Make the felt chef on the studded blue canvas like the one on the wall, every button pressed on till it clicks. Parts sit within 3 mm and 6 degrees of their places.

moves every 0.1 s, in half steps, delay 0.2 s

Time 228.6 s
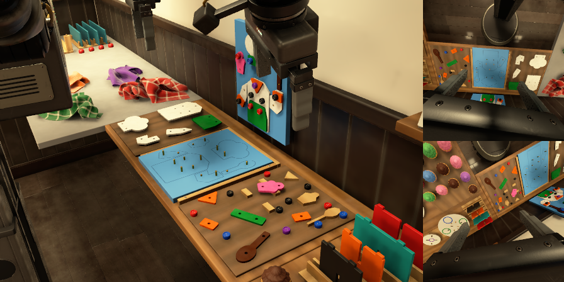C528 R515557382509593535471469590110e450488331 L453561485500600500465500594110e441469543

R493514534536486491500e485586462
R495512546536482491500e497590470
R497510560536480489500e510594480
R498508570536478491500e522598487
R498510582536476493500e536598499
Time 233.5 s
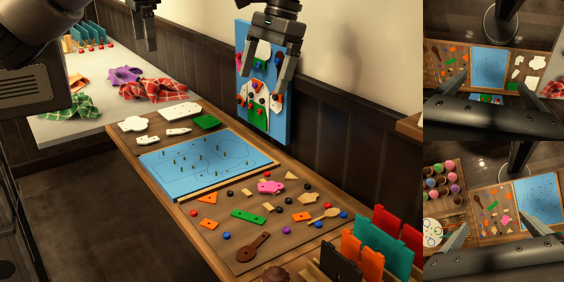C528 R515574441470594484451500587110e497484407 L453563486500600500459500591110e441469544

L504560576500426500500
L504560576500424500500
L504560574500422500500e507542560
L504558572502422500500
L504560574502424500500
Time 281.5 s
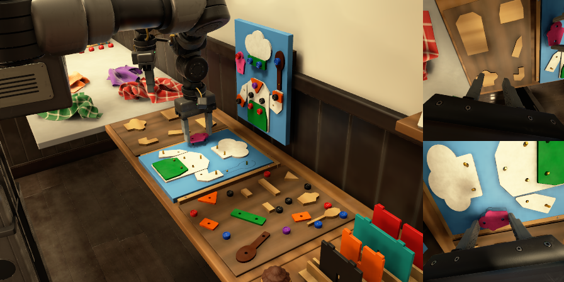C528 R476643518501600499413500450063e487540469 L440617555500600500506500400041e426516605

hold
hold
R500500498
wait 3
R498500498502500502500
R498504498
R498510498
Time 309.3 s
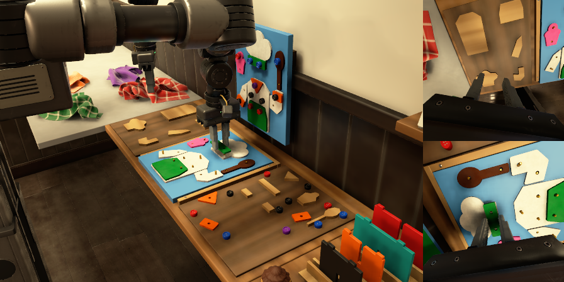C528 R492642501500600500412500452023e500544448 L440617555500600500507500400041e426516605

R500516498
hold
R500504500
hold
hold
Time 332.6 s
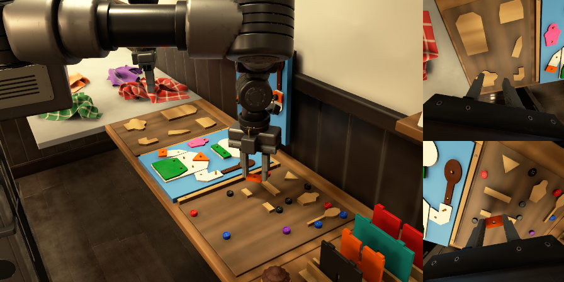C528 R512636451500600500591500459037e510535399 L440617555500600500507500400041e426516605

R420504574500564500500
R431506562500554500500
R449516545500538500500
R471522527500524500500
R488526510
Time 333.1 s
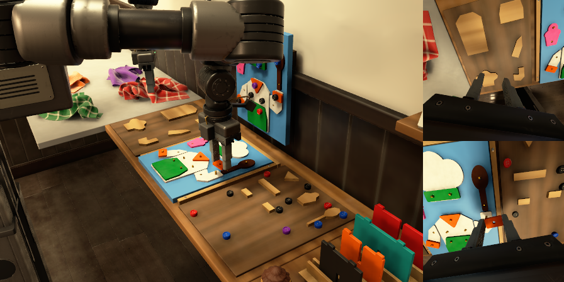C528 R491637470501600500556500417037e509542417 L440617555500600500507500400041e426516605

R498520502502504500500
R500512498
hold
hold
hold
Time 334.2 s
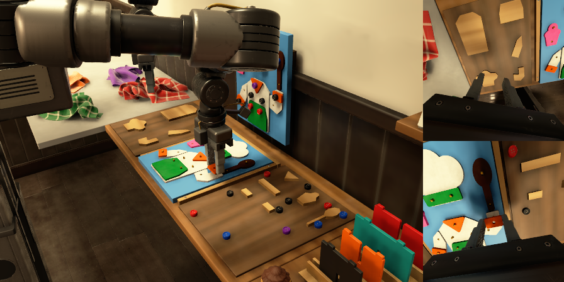C528 R489642472500600500549500413037e508547421 L440617555500600500507500400041e426516605

R500510500
R500518498
R500518498
R500514500
R500508500
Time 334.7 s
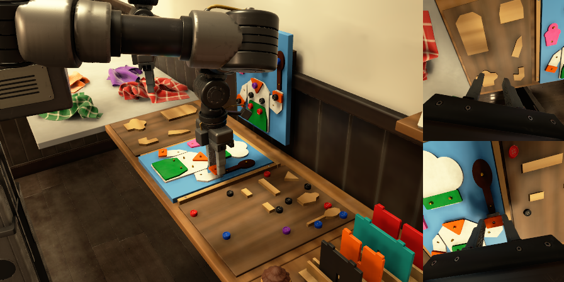C528 R489643473500600499548499412037e508548422 L440617555500600500507500400041e426516605

hold
hold
hold
R500500500500500502510
R500500500500500502507
hold
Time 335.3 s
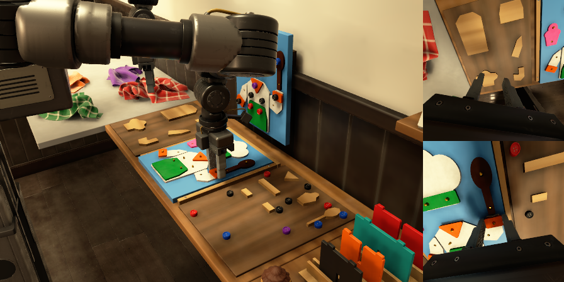C528 R489645473500600500548499412037e507549422 L440617555500600500507500400041e426516605

hold
R500486500
R500464500
R502450480500506498500e510458480
R503452446500518498500e513452448
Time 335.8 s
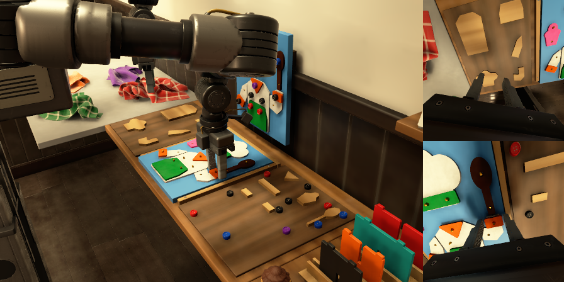C528 R489645473499600499548500412044e507549422 L440617555500600500507500400041e426516605

R506466410500528500500e512450420
R507486390500536500500e508464400
R507502380500538500500
R505508380500538500500
R507506380500538500500
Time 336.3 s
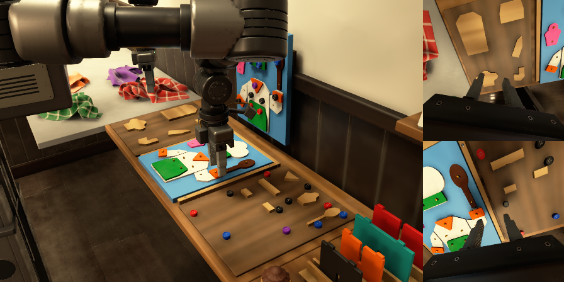C528 R490636462500600500537500407044e510539409 L440617556500600500507500400041e426516605

R507506382500538500500
R505508386500538500500
R505508388500536500500
R504514410498528500500
R505520442498518500500
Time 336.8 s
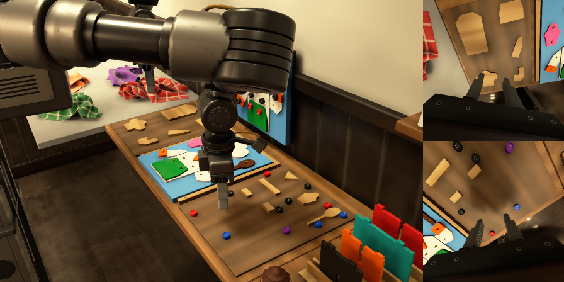C528 R493637430501600500502500400044e505539378 L440617555500600500507500400041e426516605

R503520474
R502512492500504500500
hold
hold
hold
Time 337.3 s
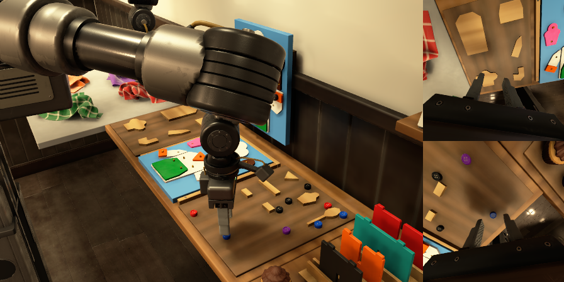C528 R494641416501600500487500401044e499541364 L440617555500600500507500400041e426516605

R500504500500506500485
R500510502500512500500
R500514502500518500500
R500514502500520500500
R500514500500520500500
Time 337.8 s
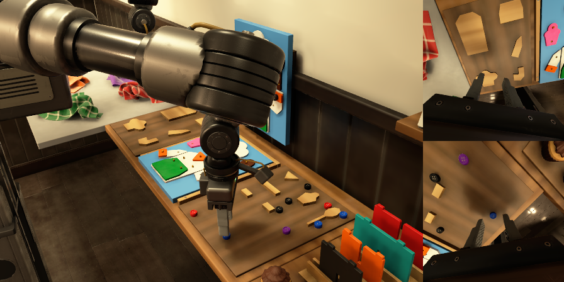C528 R494642416500600500483500401034e499542364 L440617555500600500507500400041e426516605

R500516500500520500500
R502522500500514500500
R502526502500508500500
R500520500
hold
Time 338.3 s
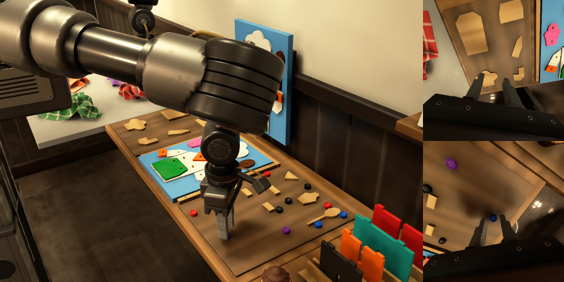C528 R494646416500600500468500405029e499545365 L440617555500600500506500400041e426516605

hold
hold
R500500500500500500471
hold
hold
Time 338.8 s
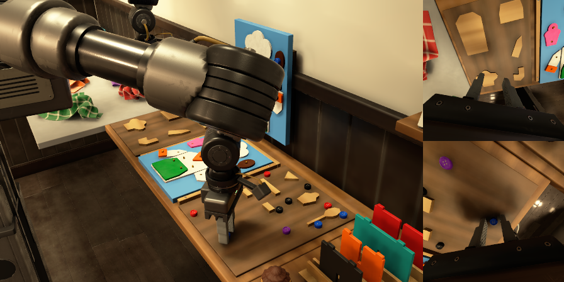C528 R494649416500600500466500406029e499547365 L440617555500600500507500400041e426516605

hold
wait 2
R498496500
R500476500
R500452504
R507434524
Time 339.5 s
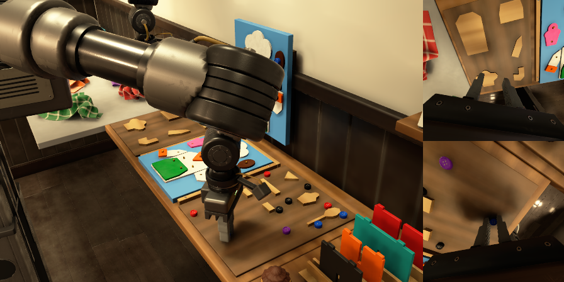C528 R494649417500600500466500406016e499547365 L440617555500600500507500400041e426516605

R511434550
R520456584
R524484605e542488601
R529500617e539500617
R529504617e531500615
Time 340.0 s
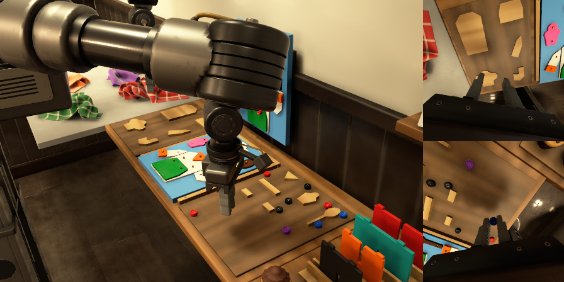C528 R496636425500600500466500406016e503540372 L440617555500600500507500400041e426516605

R529504615
R527504615
R527502615502502500500
R527504615
R529504615
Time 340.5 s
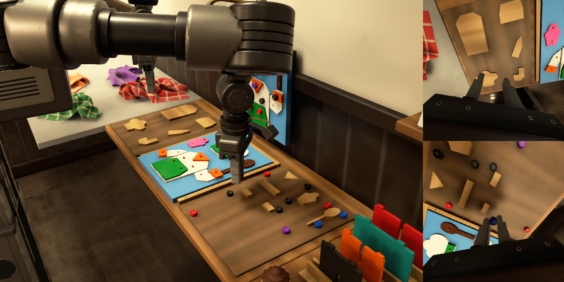C528 R503636454500600499466499406016e510540400 L440617555500600500507500400041e426516605

R527506609
R522510586
R515518560
R507524530
R502526512
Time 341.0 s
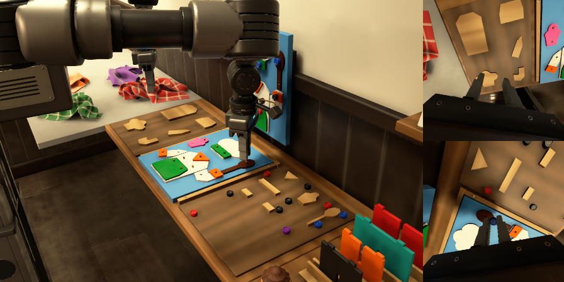C528 R509638480499600500466499406016e508543426 L440617555500600500507500400041e426516605

R502518502
hold
hold
hold
hold
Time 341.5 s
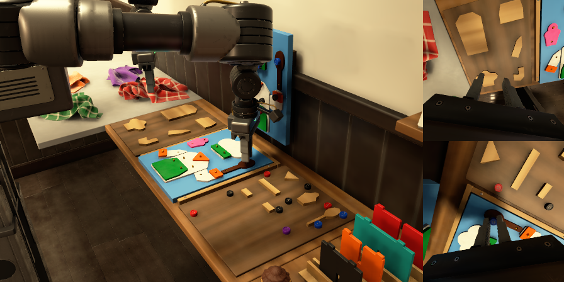C528 R510643484500600500466500406016e506546430 L440617555500600500506500400041e426516605

hold
R500502498
R500506498
R498512498
R498516498
hold
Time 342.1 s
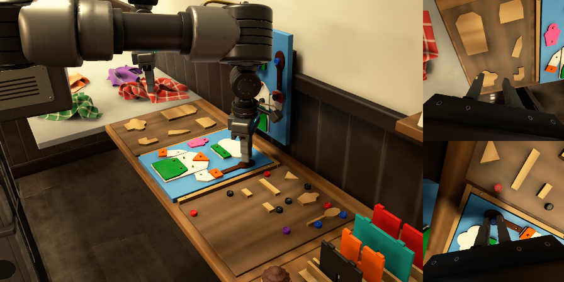C528 R510643484500600500466500406016e506546430 L440617555500600500507500400041e426516605

R500504500
R500504500
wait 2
R500516500
R500526500
R500528500
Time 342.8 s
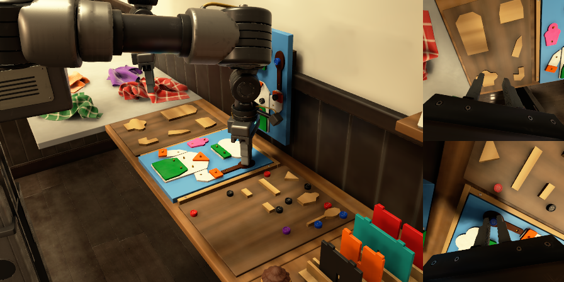C528 R510645484500600500466500406016e506548430 L440617555500600500507500400041e426516605

R500524500500500500500
R500514500e498502504
R500504500e500494502
R498502500
hold
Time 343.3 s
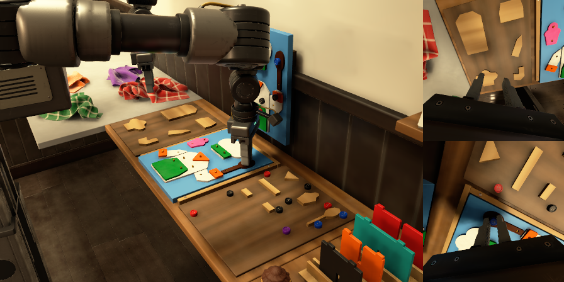C528 R510645484501600500466500406016e506548431 L440617555500600500506500400041e426516605

hold
hold
hold
R500502500500500500513
R500500500
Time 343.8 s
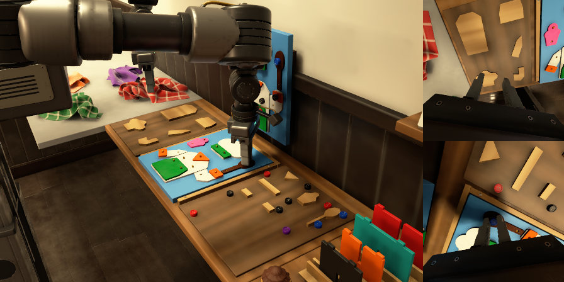C528 R510645484501600500466500406016e506547431 L440617555500600500507500400041e426516605

hold
hold
R500486500
R500466500
R506450488500488500500
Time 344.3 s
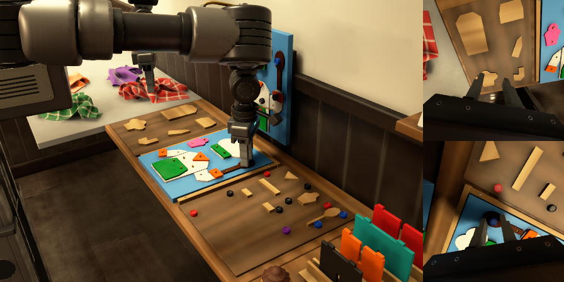C528 R510645484501600500466500406029e506547431 L440617555500600500507500400041e426516605

R515450468500466502500
R525464449500446502500
R531484439500436500500
R535498435500430500500
R536504433500428500500
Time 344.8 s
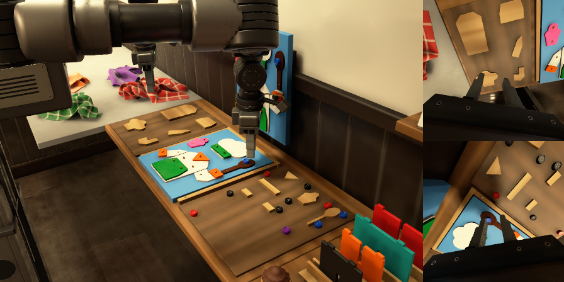C528 R513635478500600500490500401029e508539425 L440617555500600500507500400041e426516605

R534504433500428500500
R533504435500428500500e505476456
R535502435500428500500
R534504433498428500500
R534502433500430500500
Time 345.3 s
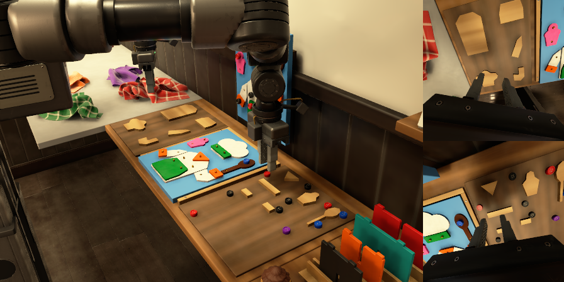C528 R522636462500600500548500412029e510534412 L440617555500600500507500400041e426516605

R534504433500428500500
R535502435500428500500e499494454
R535504435500428500500e497500456
R534504433500428500500e495510450
R534504433500428500500e495506454
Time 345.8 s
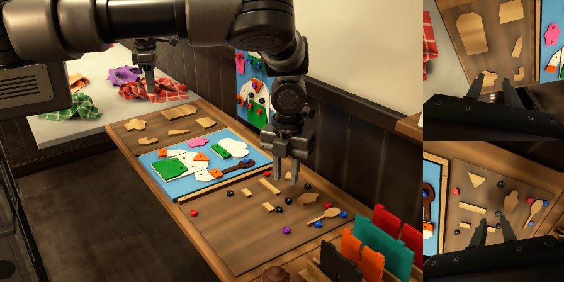C528 R530637446500600500590500455029e510530402 L440617555500600500507500400041e426516605

R533504435500428500500e495512454
R535502435500428500500e495504462
R533504435500430500500e493510464 Le500500500
R533504439500432500500e493506470
R525512451500444500500
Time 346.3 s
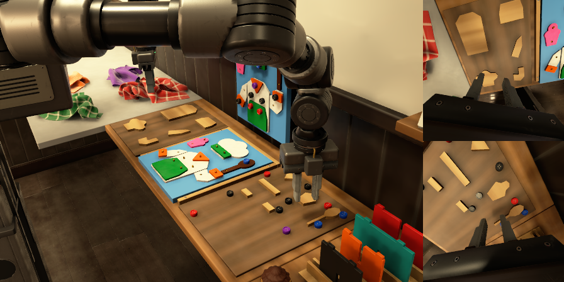C528 R539638430500600500599500514029e509532391 L440617555500600500507500400041e426516605

R517518468500464500500
R510520484500482500500
hold
R500504500
hold
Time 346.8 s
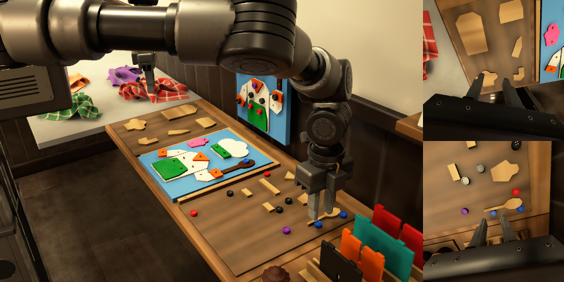C528 R544641421499600500588501547029e508534387 L440617555500600500507500400041e426516605

hold
hold
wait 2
R500516500
R500530500500498498500
R500540498
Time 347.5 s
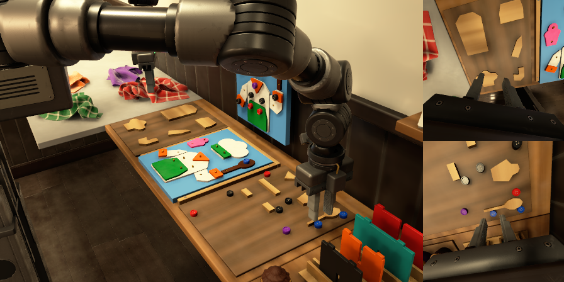C528 R544641421499600500588500547029e508534387 L440617555500600500507500400041e426516605

R502534500
R502522500
hold
hold
hold
